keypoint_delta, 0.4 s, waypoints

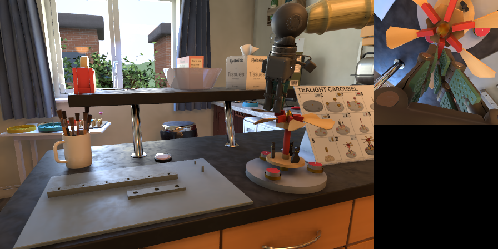R 262 91 706, 0 96 27, -65 20 -73, 7. Base. Camera 311, 0 21 98, 100 0 0

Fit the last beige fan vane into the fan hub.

R517500520470510466479500475 B500500500
